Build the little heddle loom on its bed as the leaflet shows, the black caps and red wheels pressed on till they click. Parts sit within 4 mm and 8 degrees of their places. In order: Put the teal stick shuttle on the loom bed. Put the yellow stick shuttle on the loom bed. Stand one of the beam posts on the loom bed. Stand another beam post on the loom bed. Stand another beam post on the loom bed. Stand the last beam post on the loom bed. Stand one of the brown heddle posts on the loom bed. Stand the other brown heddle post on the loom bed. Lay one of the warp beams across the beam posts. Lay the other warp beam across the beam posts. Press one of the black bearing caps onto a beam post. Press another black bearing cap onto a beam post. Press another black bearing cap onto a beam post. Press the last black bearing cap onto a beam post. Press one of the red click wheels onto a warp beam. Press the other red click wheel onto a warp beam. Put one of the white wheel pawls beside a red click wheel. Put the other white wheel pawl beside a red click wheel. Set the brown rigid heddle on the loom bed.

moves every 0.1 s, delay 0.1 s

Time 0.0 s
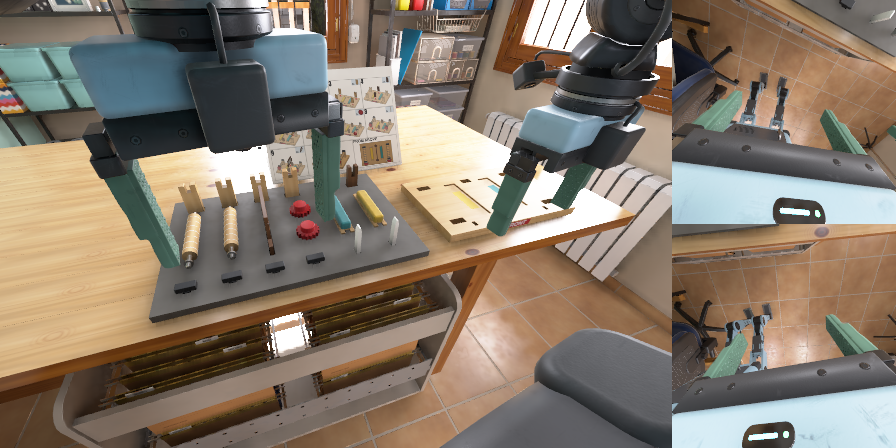C538 R560551321500600501590500544110e627507283 L484536294500600500590500545110e420502257 E474539

hold
R500496500 L500496499e501504504
R500487499501500500500e503497503 L501487498501500500500e502506508
R501479499e504490503 L501479499e505502508
R501476499501500501500e502481500 L501476499501500501500e507496505
R500479500e501475498 L500480500e507494503
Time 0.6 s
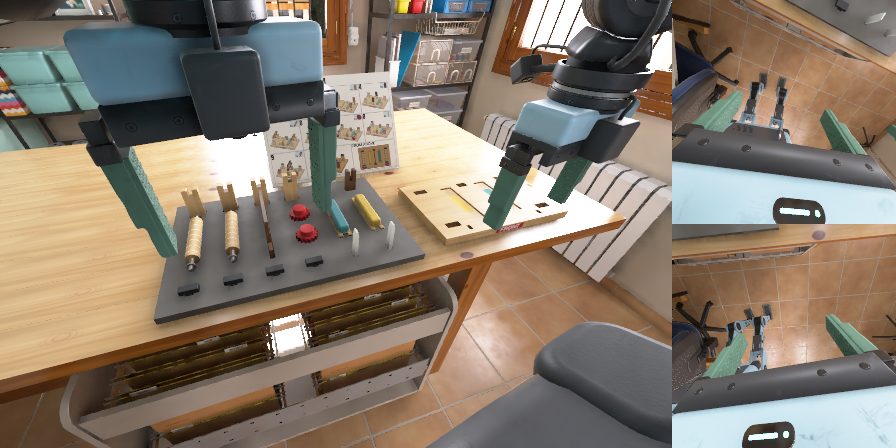C538 R559550324500600502590499544110e626511287 L483535296500600501590500545110e419509262 E474539

R499487501499500500500e499477499 L499487501499500500500e505497501
R499498502498500499500e497487502 L498498503498500499500e502505503
Re498498503 Le501509504
R500501501
hold
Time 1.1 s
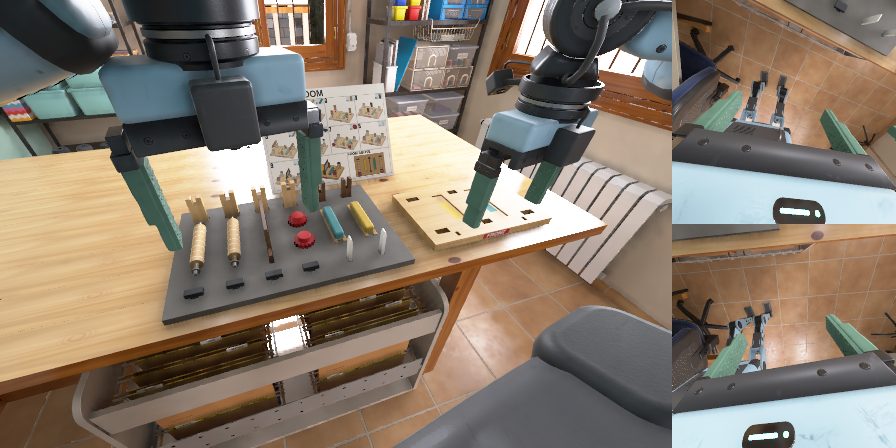C538 R557554329500600500590500544110e623510291 L480539301500600499589500545110e419517268 E474539

hold
hold
B501499499
B502496497
B504493495
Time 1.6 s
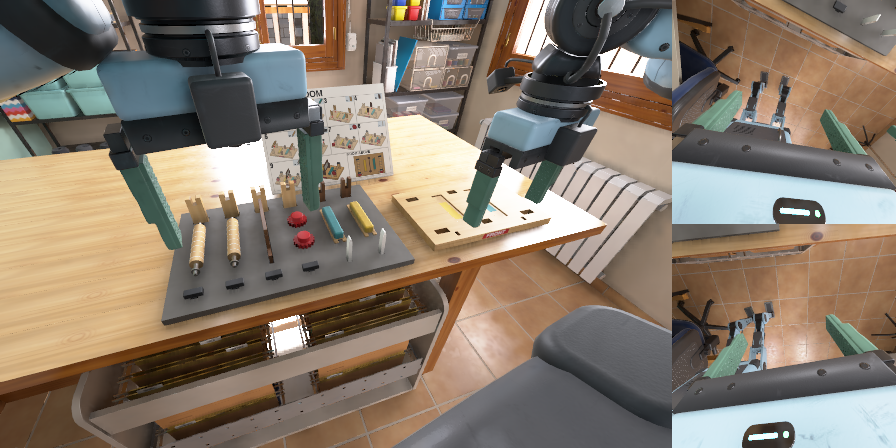C538 R557554329500600501590500544110e623510292 L480539301500600500589500545110e420517268 E474539

B505489493
B507486491
B509483489
B510481487
B511478485
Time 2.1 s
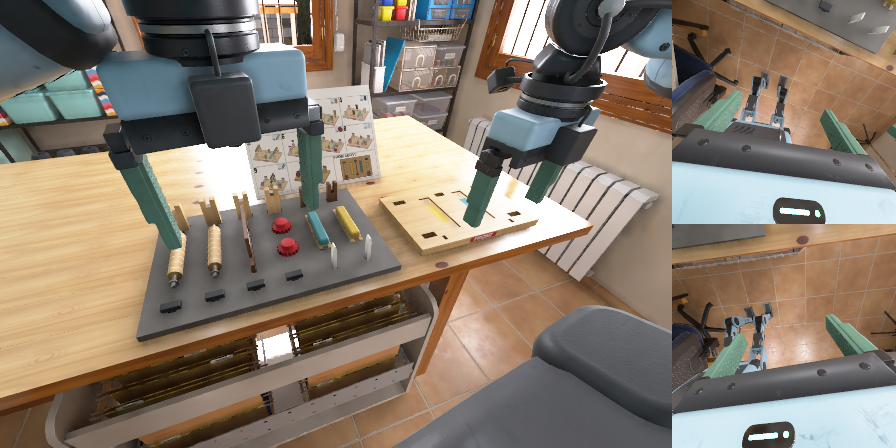C538 R557554329500600501590500544110e622510291 L480539301500600500589500545110e419517267 E474539

B513475484
B514473482
B515470480
B516468479
B517467478
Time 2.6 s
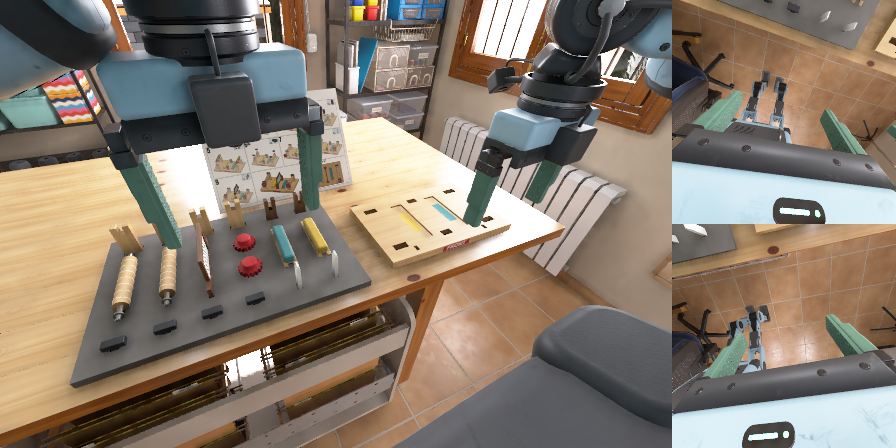C538 R557554329500600501590500544110e622510291 L480539301500600500589500545110e418517266 E474539

B518465476
B518463475
B519462475
B520461474
B520460473
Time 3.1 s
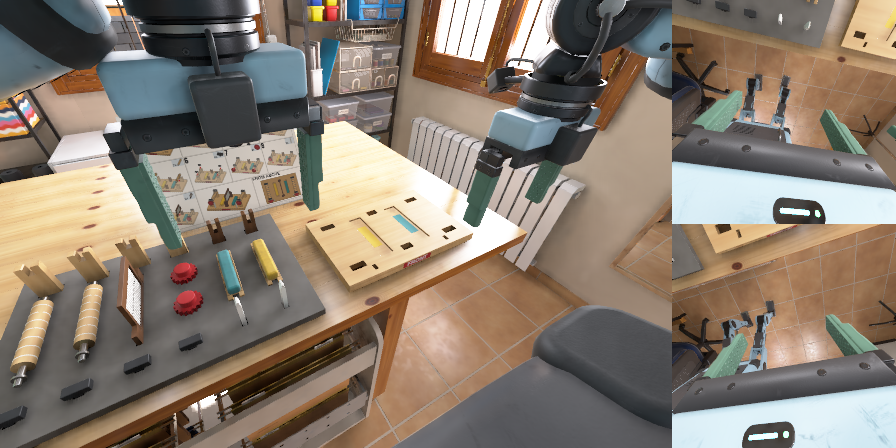C538 R557554329500600501590500544110e621510291 L480539301500600500589500545110e418517265 E474539

B520460473
B520460473
B520459473
B520460474
B520461474
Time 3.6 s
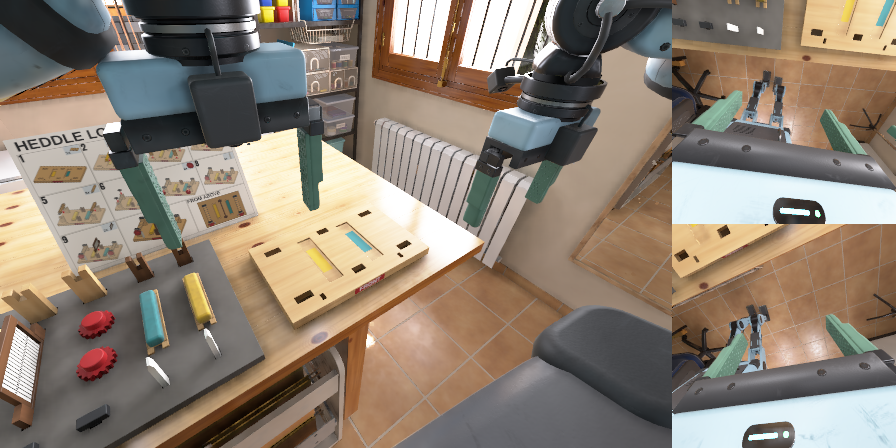C538 R557554329500600501590500544110e621510291 L480539301500600500589500545110e418517265 E474539

B519462474
B519462475
B518464476
B517466477
B517467478
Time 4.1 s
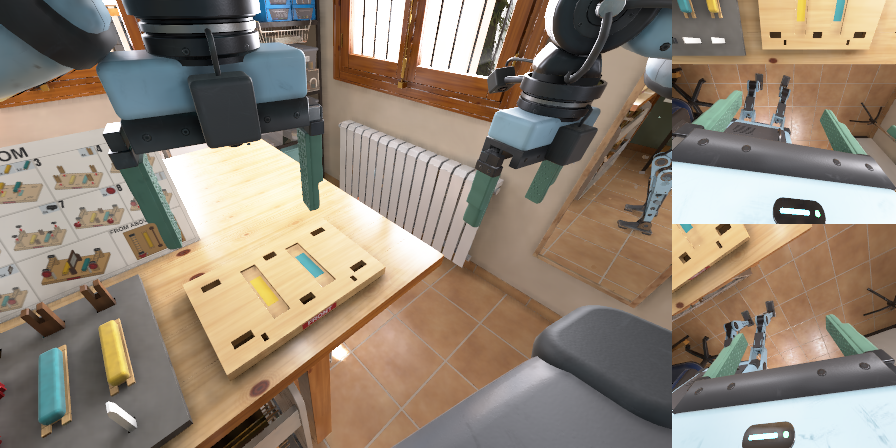C539 R557554329500600501590500544110e621510291 L480539301500600499589500545110e418517265 E474539

B516469480
B514472481
B513474482
B512476484
B511479486
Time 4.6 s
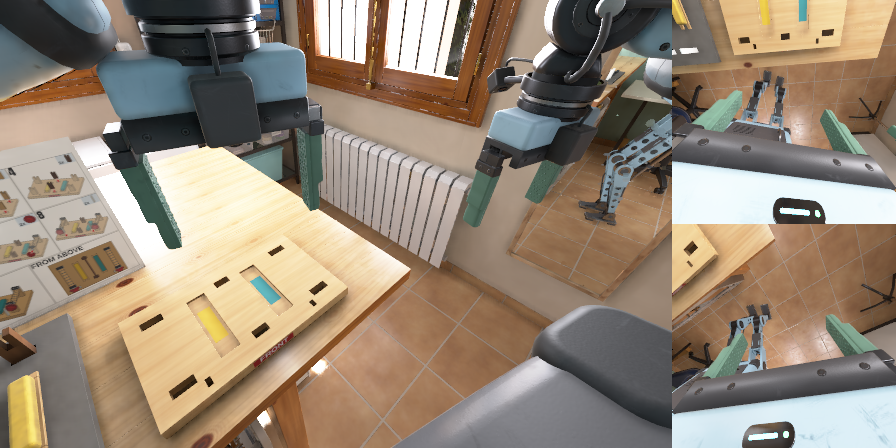C538 R557554329500600501590500544110e622510291 L480539301500600499589500545110e418517266 E474539

B510482488
B508485490
B506488492
B505490494
B503493496
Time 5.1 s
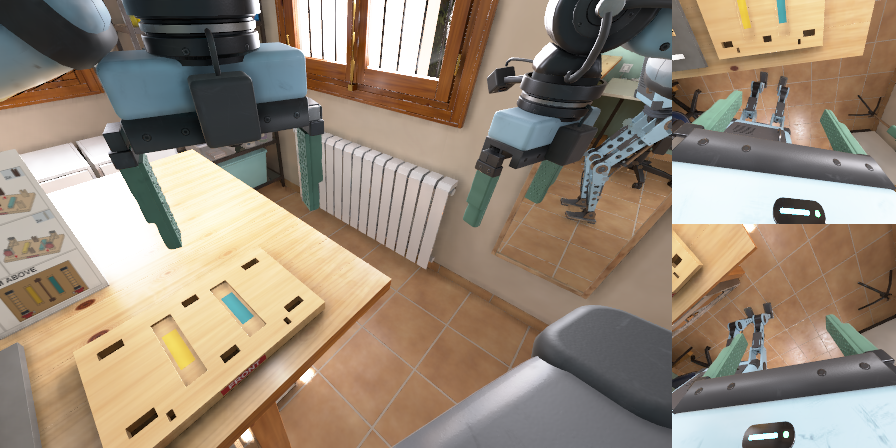C538 R557554329500600501590500544110e623510291 L480539301500600499589500545110e419517267 E474539

hold
hold
hold
hold
hold
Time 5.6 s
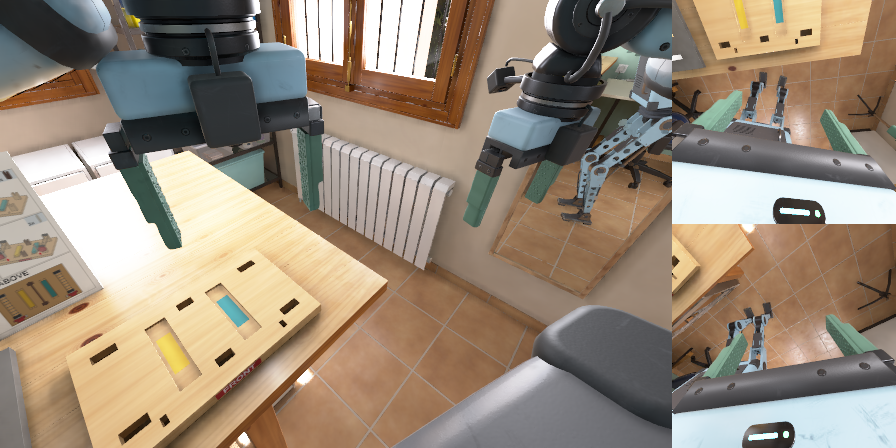C538 R557554329500600501590500544110e624510292 L480539301500600500589500545110e420517268 E474539

hold
hold
L500500499500500499500
L502500499500499498500
L503501499500498497500e496499498
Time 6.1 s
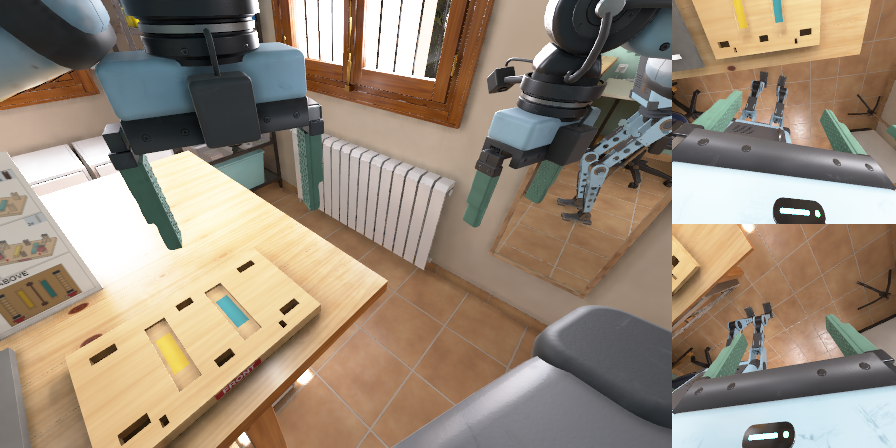C538 R557554329500600501590500544110e623510292 L480539301501600500589499545110e419517268 E474539

L504501499500498496500e495497497
L505500499499498494500e494499497
L507500498499497493500e494499497
L508500498499496492500e492497495
L508501497499496491500e491497495
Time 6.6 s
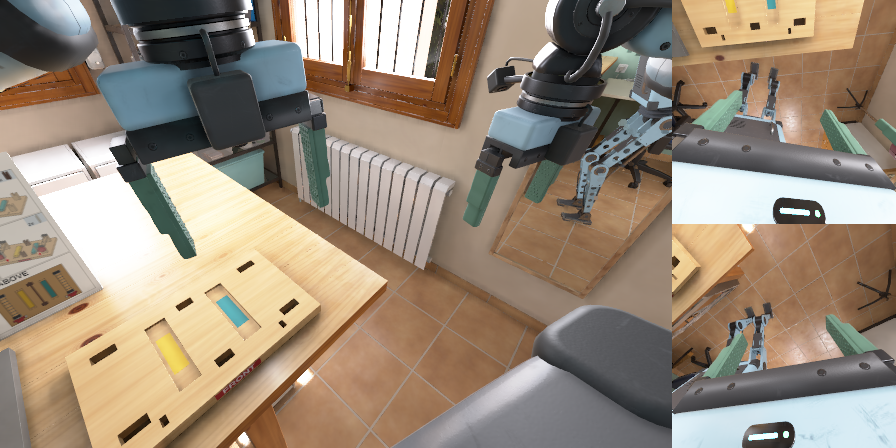C538 R557554329500600501590500544110e623510292 L483539301511599499587491549110e417516267 E474539

L510499496498495489500e490498495
L510498496497494488500e487499493
L511497496497493487500e489498494
L513494495497492486500e486497491
L513495495495491485500e485499491
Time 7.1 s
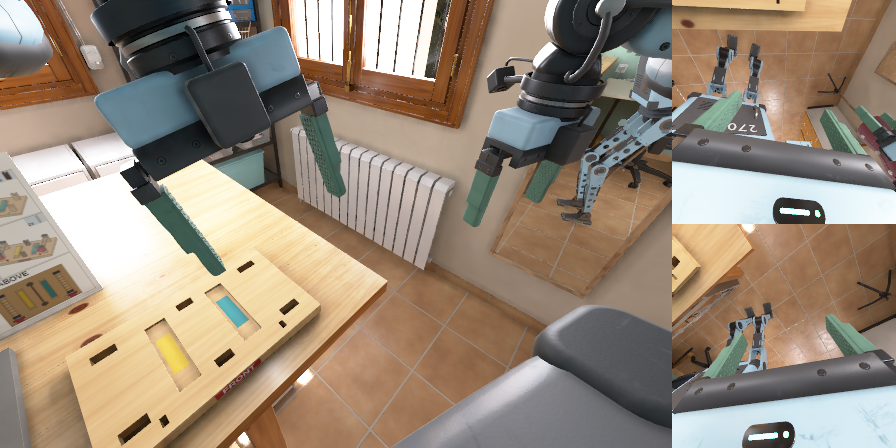C538 R557554329500600501590500544110e623510291 L489538298532595497577476559110e411515263 E474539

L513491495495490484500e486496490
L513489495494489482500e483499489
L513487495493488481500e482500488
L511484497491487481500e482498486
L510480499490486480500e483498486
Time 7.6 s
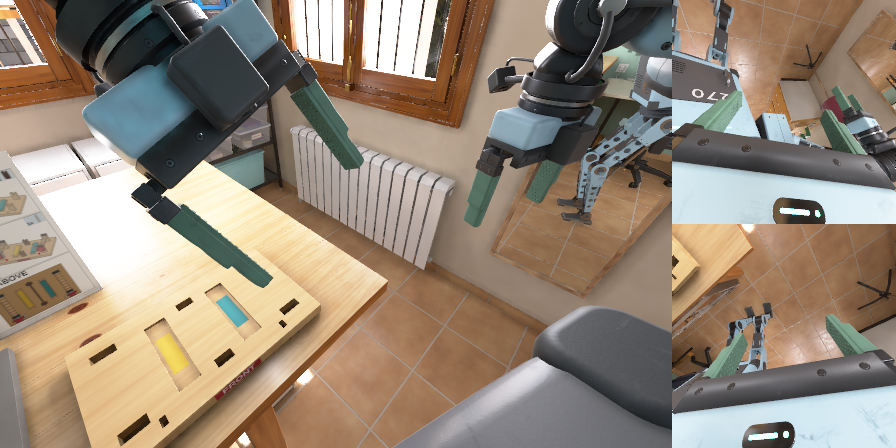C538 R557554329500600501590500544110e623510291 L496532296561579497553463576110e403514258 E474539

L509479501489485479500e482499485
L506476503488483477500e482499484
L502474505488482477500e481499482
L498472508487481476500e481499481
L494471512485480475500e481501481
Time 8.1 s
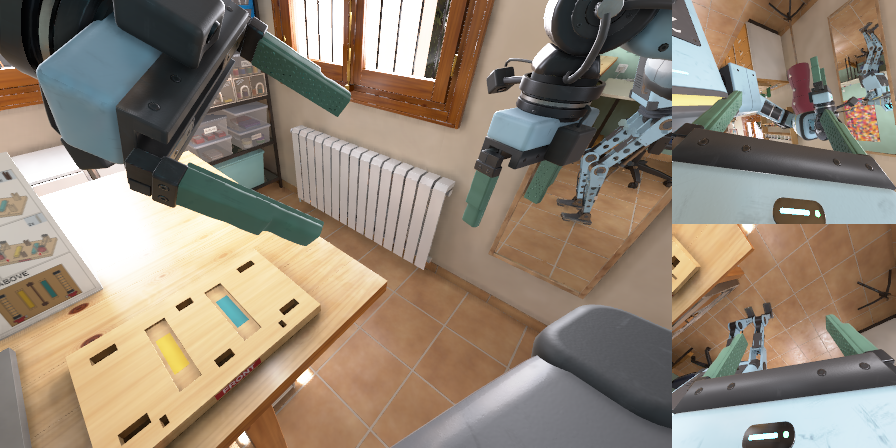C538 R557554329500600501590500544110e623510292 L499520298587549507511468594110e393512249 E474539

L489470516484480475500e482502481
L483470519483479474500e483502481
L476473522482478473500e482502479
L469475524482477473500e483503478
L462477526482476473500e483503477
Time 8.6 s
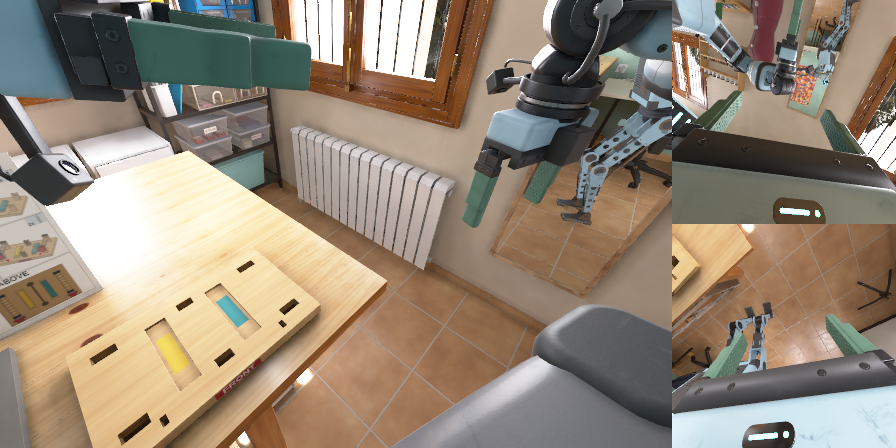C538 R557554329500600501590500544110e623510292 L490505308593511535465505593110e384513239 E474539

Re500499499 L454483528482475472500e484504475
L447489527482475472500
L441495526481474471500
L436501522482473472500
L431510518482472472500
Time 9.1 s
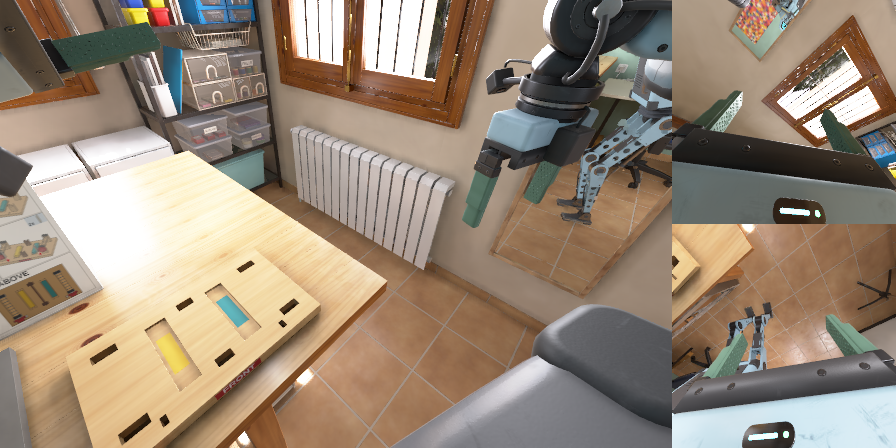C538 R557554329500600501590500544110e623510291 L462499321565487575445559559110e376515225 E474539

L427517513482472472500
L426524507483472473500
L426531500483471474500
L427538493483471474500
L429543485484471475500e493509475
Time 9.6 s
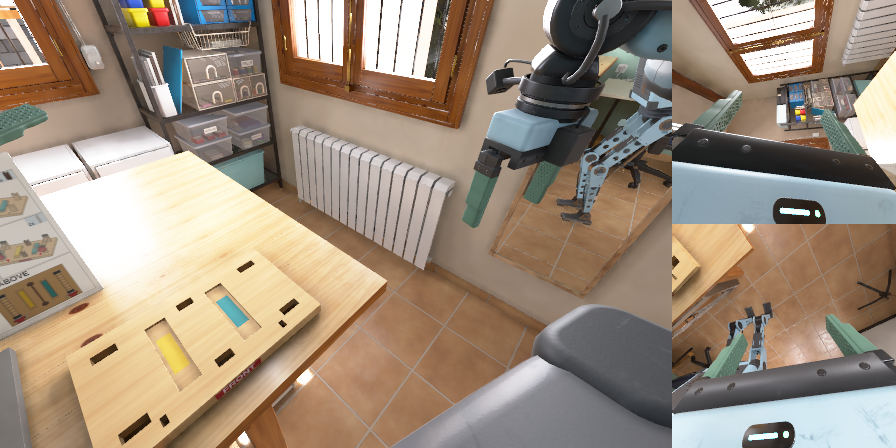C538 R557554329500600501590500544110e623510291 L423511325512496599467594508110e370519211 E474539

L433547478484470476500e494509477
L435550471483469474500e495509478
L436554464483468471500e496509477
L439555459485466468500e497509478
L444558457486465465500e497511481
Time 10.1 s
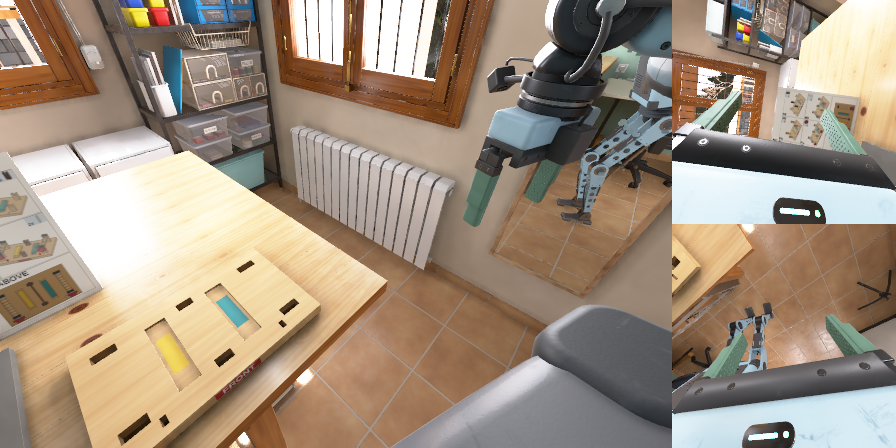C538 R557554329500600501590500544110e623510291 L387538309464532587523594475110e367524198 E474539

L454551459489466465500e499510487
L464542462492466466500e499507489
L473540464492467467500e499507491
L479534465493469470500
L485530466494470473500
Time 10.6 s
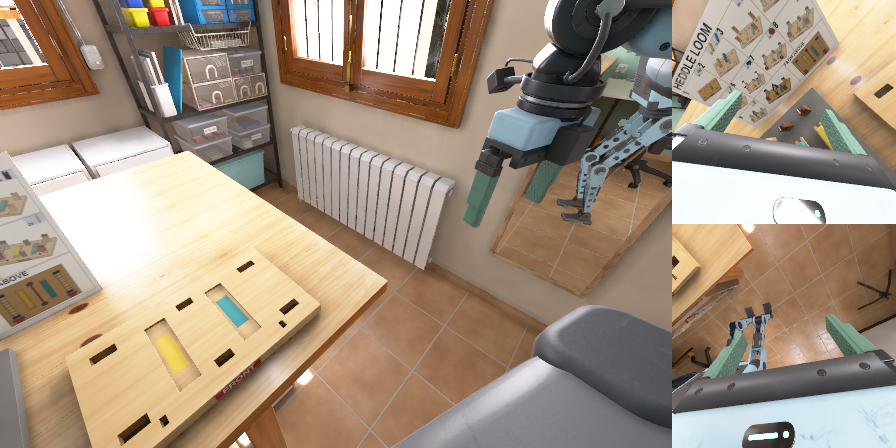C538 R557554329500600501590500544110e623510291 L367563288454573550583555497110e366529189 E474539

L490526467494472476500
L494523469494473477500
L498519471494475479500
L500516473494477482500
L502513476494479484500
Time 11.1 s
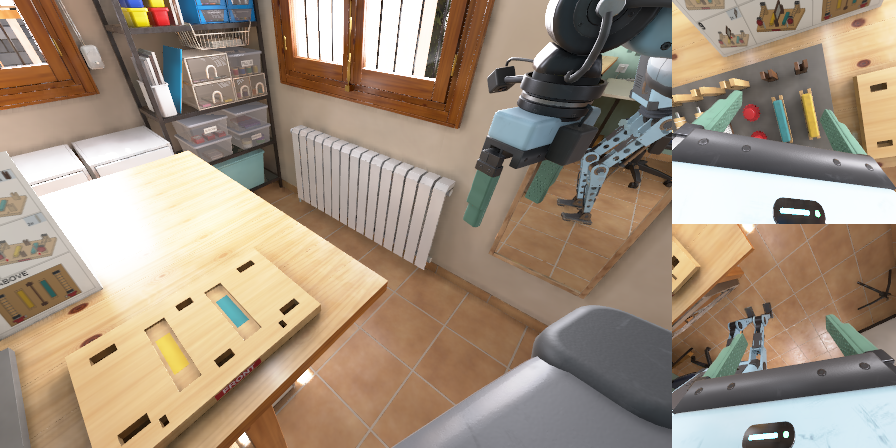C538 R557554329500600501590500544110e623510291 L364575270472594521591518538110e365534184 E474539

L503511478494481485500
L503508481494484487500
L503506484495486489500
L504505486495488491500
L503504488496490492500
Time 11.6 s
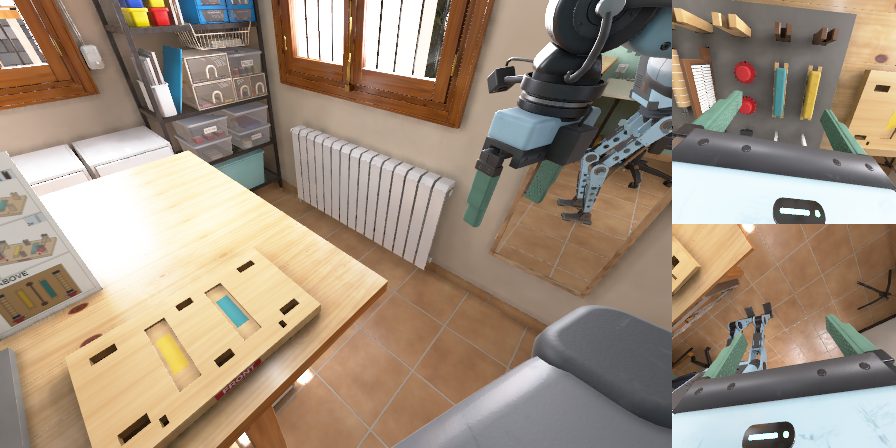C538 R557554329500600501590500544110e623510291 L365580260491599506576503564110e365536181 E474539

L503503491497492494500
L502502493497494496500
L502501496498496497500
hold
hold
